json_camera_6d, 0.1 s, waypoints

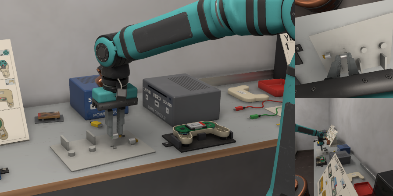R -87 86 1267, -3 93 36, -89 14 -44, 18. Camera 542, 1 -95 -32
{"arm": {"position": [-0.087, 0.086, 1.267], "rotation": [0.464, 0.330, -0.822, -0.885, 0.142, -0.443], "gripper": 0.018}}

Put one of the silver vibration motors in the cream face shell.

{"arm": {"position": [-0.079, 0.080, 1.266], "rotation": [0.391, 0.340, -0.855, -0.920, 0.120, -0.373], "gripper": 0.015}}
